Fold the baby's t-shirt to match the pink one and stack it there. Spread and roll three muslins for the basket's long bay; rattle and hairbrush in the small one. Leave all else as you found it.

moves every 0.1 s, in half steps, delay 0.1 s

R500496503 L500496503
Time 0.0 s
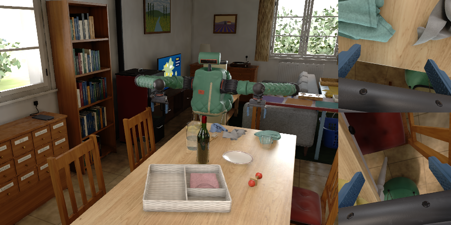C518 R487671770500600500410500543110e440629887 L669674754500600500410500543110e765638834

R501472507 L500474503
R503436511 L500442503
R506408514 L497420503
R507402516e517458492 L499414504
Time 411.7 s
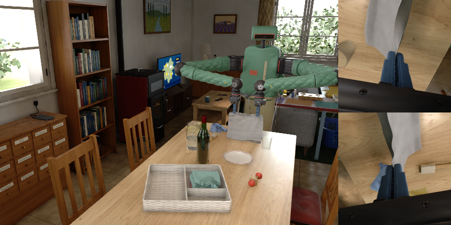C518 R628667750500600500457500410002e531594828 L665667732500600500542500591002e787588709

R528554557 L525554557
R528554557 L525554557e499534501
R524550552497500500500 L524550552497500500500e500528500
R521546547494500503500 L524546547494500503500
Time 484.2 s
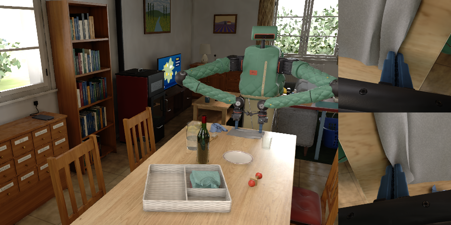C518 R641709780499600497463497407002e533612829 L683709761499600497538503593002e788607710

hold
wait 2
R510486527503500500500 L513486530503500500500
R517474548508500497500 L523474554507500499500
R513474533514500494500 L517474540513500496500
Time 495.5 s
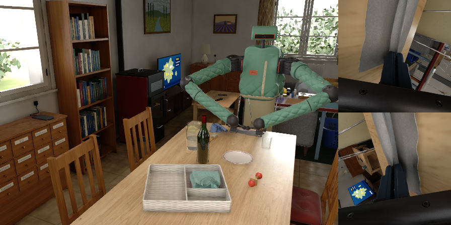C518 R637707772531558576478582446002e543620815 L680707754530558576522418553002e777617710

hold
hold
hold
R499502499 L499500499
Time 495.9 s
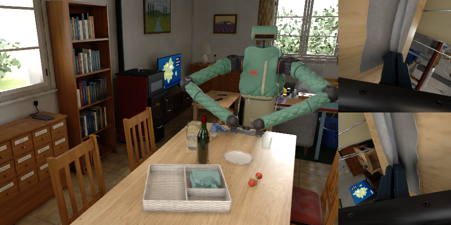C518 R637707772531557576479582447002e543621815 L680707754531558576522418553002e776617710

R497504494500500500506 L499502496500500500510
R500500497 L499500499500500500506
R501496501499500501510 L500496503500500500511
R501494504 L501492504
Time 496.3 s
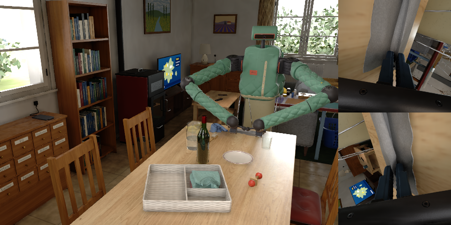C518 R637707771531557576479582447011e544621815 L680707754531557576522418553006e776618710

R500492506500500500506 L501492504500500500512
R499490499499500501500 L499492499499500501500
R497492492494500503504 L496492490496500501504
R496488487487500504500 L494486486487500504500
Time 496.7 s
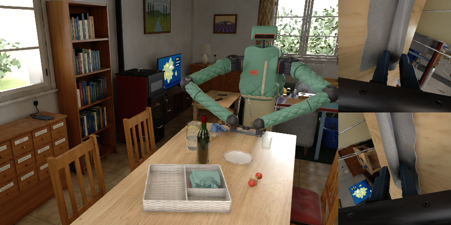C518 R637706771530559575478581446023e543620815 L680706753530558576522419554021e776617710

R494484489482500507500 L494484489480500508503
R499482496476500510500 L499482496475500511500
R501484504472500511505e487470507 L503484503472500511500e511468497
R501486504469500511500e486466511 L503484506469500511500e511462494
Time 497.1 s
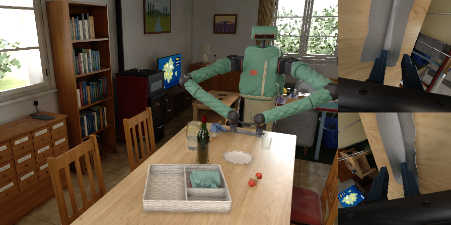C518 R636704769527568568474573437022e541616816 L679704751527568568526427563025e779612709

R501486504470500513500 L500486506469500511505
R501486504470500513500 L501488504470500513500
R501488507469500511503 L501486504470500513500
R504492513467500513500 L504492510467500513500
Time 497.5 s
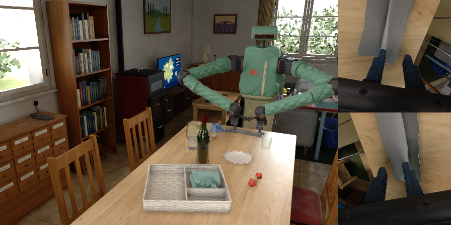C518 R636701770520584551468555422027e537608820 L679701752520584551531445578030e783604709

R507498518469500514500 L507498518467500513500
R508502520466500514500e492482511 L510500521467500513500e504482499
R508500520466500514500 L508500520467500513503e504482499
R508498520467500513500 L508500520466500514500e500488500
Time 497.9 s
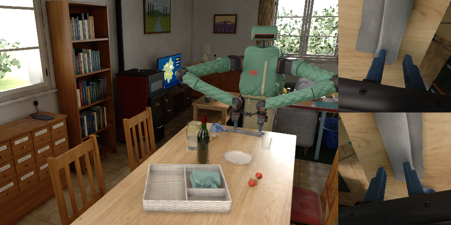C518 R638701773510596526464527411030e534604824 L681701755511596526536472589030e786599709

R506500520467500513503 L508500520467500513500e499492499
R507500518467500513500 L507498521467500513500
R507498518470500513500 L506500520470500513500
R507496513480500508500 L504498513480500508500
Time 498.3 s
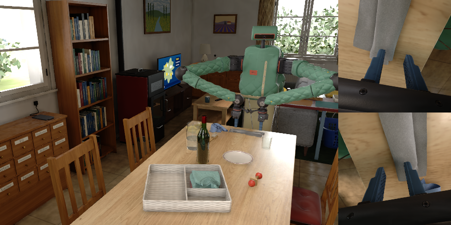C518 R639701777501600502462503407033e533602826 L682701759501600502537498593033e786597709

hold
hold
hold
R500498503
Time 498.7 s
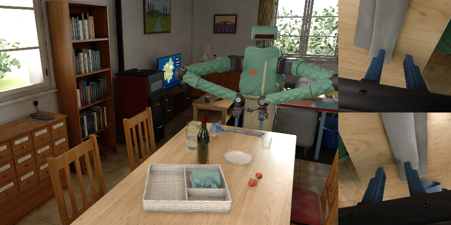C518 R640701778498600497462496407033e533602826 L682701760498600497537504593033e786597709

hold
hold
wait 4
R500498500
hold
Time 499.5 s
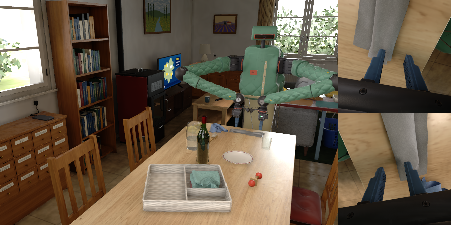C518 R639701778498600497462496407033e533602827 L683701760499600497537504593033e786597709

hold
R501498501
hold
R500506497 L500506497
R497522492 L494520489
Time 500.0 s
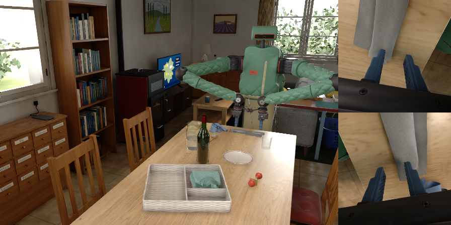C518 R639701777498600497462496407033e533602826 L683701760499600497537504593033e786597709

R496532490 L496532487501500499500
R496534496 L497534494
R499528501 L499528499
R501518501e503508494 L500516503
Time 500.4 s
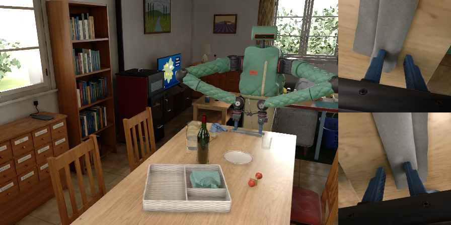C518 R639708776498600497462497407033e533606826 L682707758499600498537502593033e785601709

R501508501499500499495 L501508501499500501495
R500502500 L500502500
R499500499500500500490 L500502497500500500491
R499500496 L499502496
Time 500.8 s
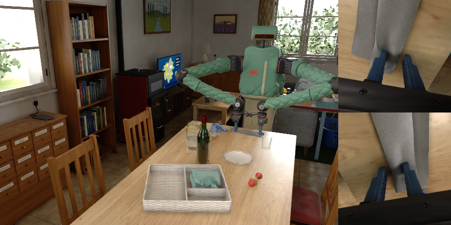C518 R639710775499600496462496407028e534607826 L682710758499600497537503593028e785603709

R499500496500500500495 L499500496501500499495
R499500496 L499500496
R499500499500500500495 L499500496500500500495e493496499
R499500499 L499500496
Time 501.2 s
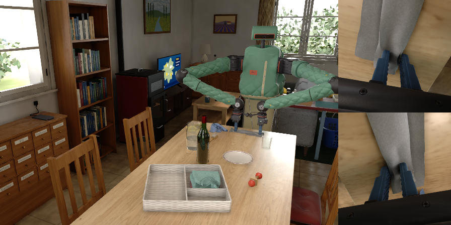C518 R638710774499600496463496407015e534607825 L681710757499600498537503593015e785602709

R497500497501500501495 L499500496500500500495
R499500496 L500502497
R499500496500500500496 L499500496500500500496
R499500496 L499500496
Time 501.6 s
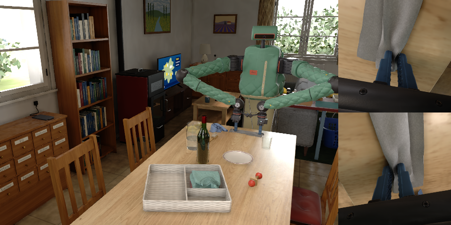C518 R638710773498600497463496407009e534607825 L681710755499600498537503593008e785601709

R496500496 L499500496
R496500496 L500500497
L500500497
R499498499
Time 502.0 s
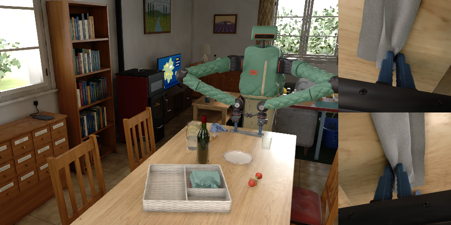C518 R637710772499600496463496407009e534607825 L680710754499600498537503593007e785601709

R501496501 L501496501
R501492504 L503492506
R503492506 L503492506
R501494504 L503494506
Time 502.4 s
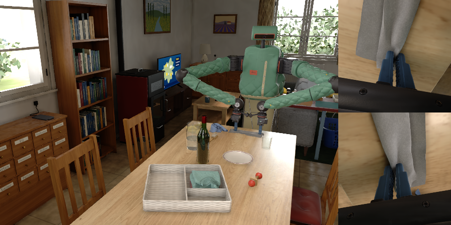C518 R637709772499600496463496407007e534606825 L680709755499600498537503593006e785601709

R500496503500500500495 L501496504500500500495
hold
hold
hold
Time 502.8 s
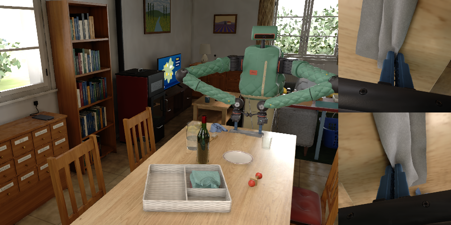C518 R637709773499600497463496407003e534606825 L680708755499600498537503593004e785601709

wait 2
R510494524501500499500 L511496525501500499500
R518492547504500499500 L520494548
R523490559504500499500e500504503 L524492558501500499500
R521490552506500497500 L523490554506500497500
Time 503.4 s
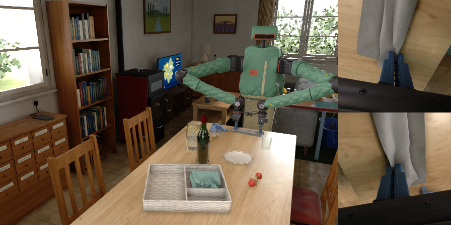C518 R639708777499600498463498407003e533607826 L682708760499600498537502593004e785602709

R511488528513500496500 L513488530511500494500
R501488501518500493500 L501488501518500493500e501486499
R496488487523500492500 L496488487523500492500e499482499
R494490486523500492500 L494488486523500492500
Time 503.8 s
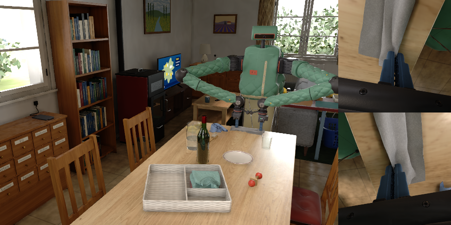C518 R642706784502600504463504407003e533606827 L685706767502600504537496593004e786601709

R494490489525500492500 L496492487525500489500
R494494489528500489500 L496494487528500489500
R496494487530500487500 L496494487530500487500
R496496487530500487500 L496496487530500487500
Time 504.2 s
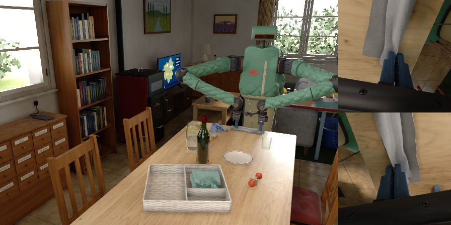C518 R641705781509597522464524410003e534605825 L684705763509597522536476590003e786600709

R493498487533500487500e516516479 L496498487533500487500
R494498489533500487500e518520476 L496500487533500487500
R496498487533500487500e520524475 L496498487533500487500
R494500489533500487500 L496500490531502486500
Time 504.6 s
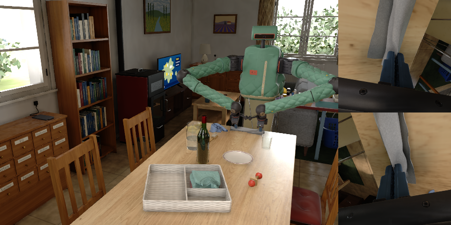C518 R639704777518588544467547418003e536608822 L683704760517588544533453582003e784604709

R496500490528500489500 L494500492528502489500
R497502492527500490500 L494502492527500490500e472530500
R497502492525500489500 L497502492525498489500
R497502492524500490500 L497502492525500489500
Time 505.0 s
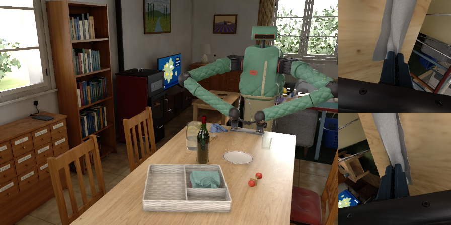C518 R638705774526572564473569433003e540613818 L681705757526572564528431567003e780610709

R496506493521500493500 L499506493523500492500
R496506493518500493500 L497506492517500494500
L499502496510500496500
R501500501
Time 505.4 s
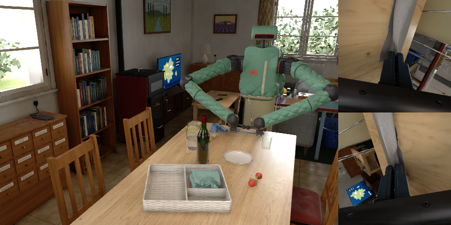C518 R637706772531559575478581446003e543619815 L681706755530559575522419554003e777616710

R500498503500500500500
hold
hold
R501498501499500501500
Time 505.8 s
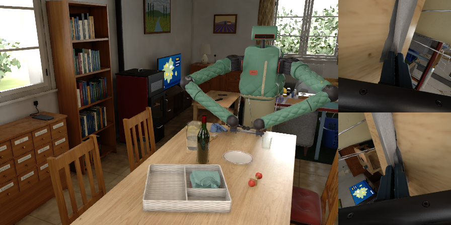C518 R637706772531557576479582447003e543620815 L681706755530557576522418553003e776616710

L500498503497500500500
R501496504496500501500 L501496504493500501500
R501494507493500504500e500494497 L503494506492502503500
R501492507490500504500e500486494 L504492507492500503500
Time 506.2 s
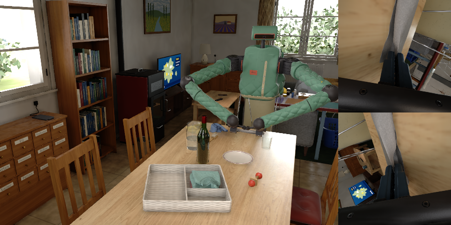C518 R637706772531559575478581446003e543619815 L680706755530559575522419555003e777616710

R503490506489500503500e499488499 L504492507490500504500e500486497
R503488506486500506500 L503488506486500506500
R501486507484500507500 L503484506484500507500
R501482507482500507500 L504482507482500507500
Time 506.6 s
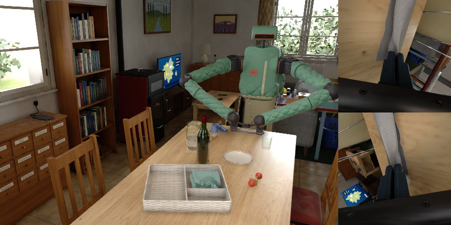C518 R638705773529566570475575439003e541615816 L681705756528566570525425561003e778612709

R503478506480500508500 L503480506480500508500
R503474506477500508500 L501476504477500508500
R501472504476500510500 L501472504476500510500
R500470503476500510500e492466506 L501470504476500510500e508464497
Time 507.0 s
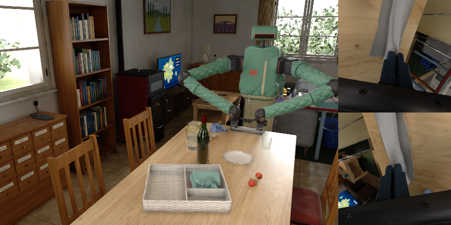C518 R638701774524577559471564429003e538609819 L681701757524577559529436571003e782606709

R500468500476500510500 L501468501476500510500
R497462500476500510500 L496462499475500508500
R490456499475498511500 L490454499473500510500
R480448494472498511500 L482448496472498511500
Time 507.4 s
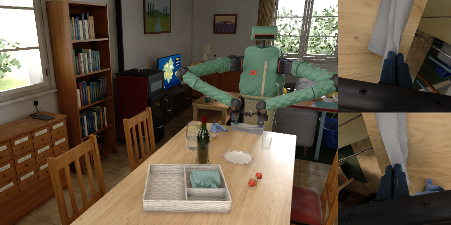C518 R638696774519587546467550420003e535601822 L682696757518587546533450580003e785597709

R473442490470498513500 L476442493470498513500e487450499
R466440489472498511500 L469440491472498511500
R462444487475496508500e484458533 L463442491475498508500
R456452484479496507500e483462534 L459452490479496507500
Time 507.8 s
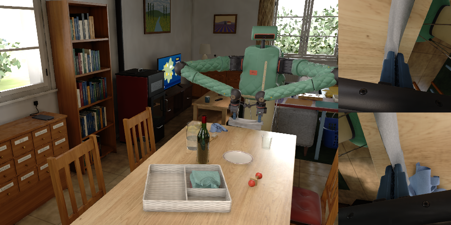C518 R633683772510596525465527410003e530591829 L676683755509596525535473590003e784586708

R456464484484498507500 L459466487483496506500
R455476483489498506500 L456476487487496504500
R453490484490496504500 L456488490492496503500
R446486480492496503500 L449486489493496504500
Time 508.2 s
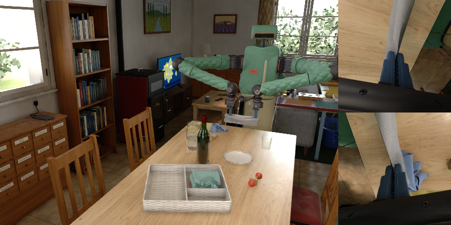C518 R624675769505599513466514407003e527585837 L668676753505599513534486593003e777579708

R441486480494496503500 L443488489493496504500
R436488479494494503500 L439490487493496501500
R434490479494494503500 L436490487493494501500
R429490477494494503500e490496530 L431490487494494503500e432500500
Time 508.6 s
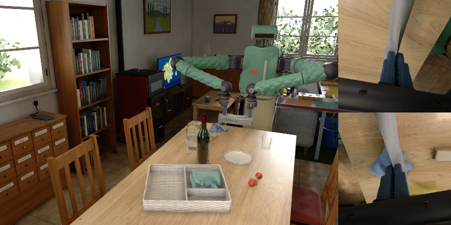C518 R610673764503600508470508405003e523583846 L655673750503600508531492595003e766578707

R425490476494494503500e492496528 L428490487494494503500e431500501
R421490475494494503500e492500528 L425490484496492501500e426506503
R419490473496492501500e490502527 L424492486496492501500e428504504
R421494475496492501500e494502520 L424494486494494503500
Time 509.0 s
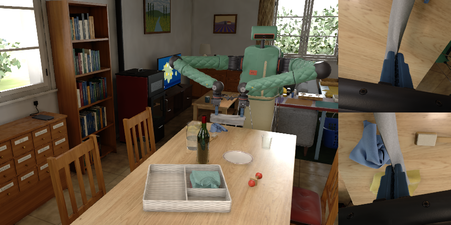C518 R593672758501600504474504404003e520582854 L638672746502600504526496597003e752577707

R419494476496494501500 L422494484494494503500
R418492475496494501500 L419492484497492503500
R417492473497494503500 L421494486499492501500
R419494473497492503500 L422494484497494500500e422512516
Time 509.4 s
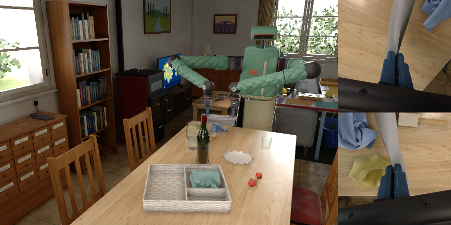C518 R577671754501600502478502402003e519582861 L623671743501600502522498598003e737578709

R424494475 L424496486496494501500e419512518
R424494475499494501500 L424494486497494503500e425518518
R425496476499494501500 L429496486499494501500e429518520
R429500477499494501500 L432500486499494501500
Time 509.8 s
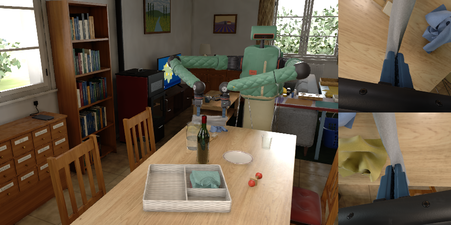C518 R557671747500600501484501401003e518582863 L604670740500600500516500599003e722579712

R435504480499494501500 L436506487499494501500
R441510480e504512479 L439512487
R443518480499496501500e506510475 L445520487499496501500
R452522483 L452524489499496501500
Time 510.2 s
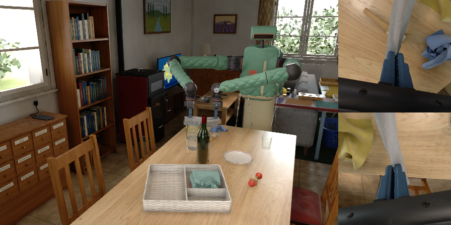C518 R542673742500600500488500401003e518584863 L589672737500600500512500599003e710582716

R458524486500496500500 L459526490
R465522487 L465524493500498500500
R470520490 L470520496
R477514494499498501500 L479514496499498501500
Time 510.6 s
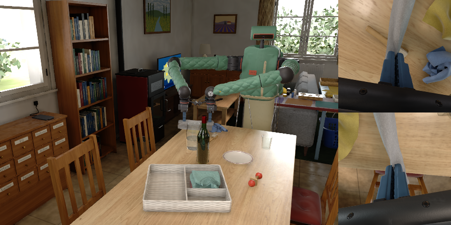C518 R532678739501600500490500400003e519586860 L579678734500600500510500599003e701588720

R483508497 L483510497
R489504497 L489504497e470516516
R494502497 L496502499
L500498500
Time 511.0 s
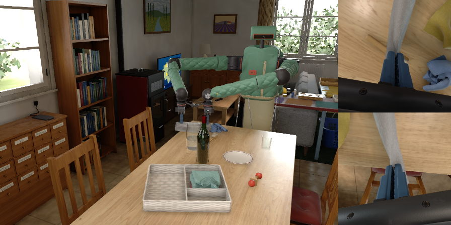C518 R528681737500600500491500400003e519588859 L575681733500600500510500600003e697590722

L501498501500498500500
hold
hold
hold
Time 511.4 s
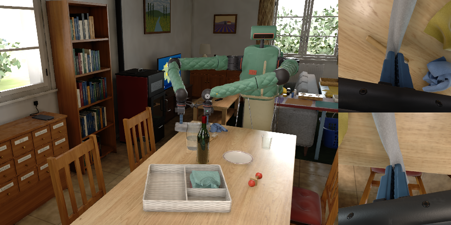C518 R527682737500600500491500400003e519588859 L574682733500600500509500600003e696590723

hold
L504496501
R504494501 L506496500
hold
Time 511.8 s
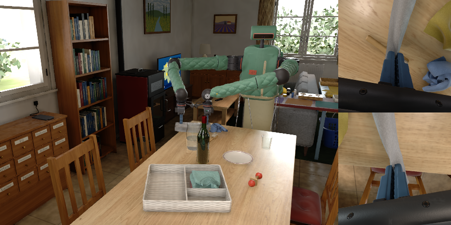C518 R527682737500600500491500400003e519588859 L574682733500600500509500600003e696590722

hold
hold
hold
R503512500 L503512500
R503526497 L503526497
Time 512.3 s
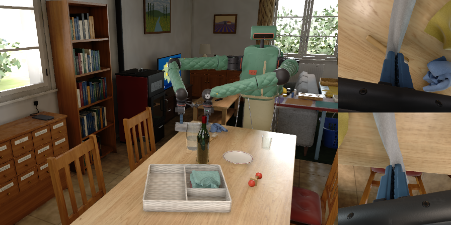C518 R528682737500600500491500400003e519587859 L574682733500600500509500600003e696590722

R503534497 L503534497
R501532499 L503534500
R503528508 L503528508
R504520518 L504522518e483524511
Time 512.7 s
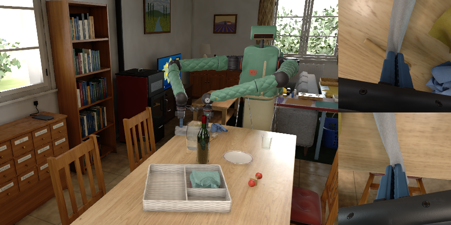C518 R528690737500600500491500400003e520591857 L574690732500600500509500600003e696595723

R506518523e503512494 L506522523e480524511
R506522523 L506522523e483528511
R504522524 L504522524e486528511
R504522527 L504522527e482526513
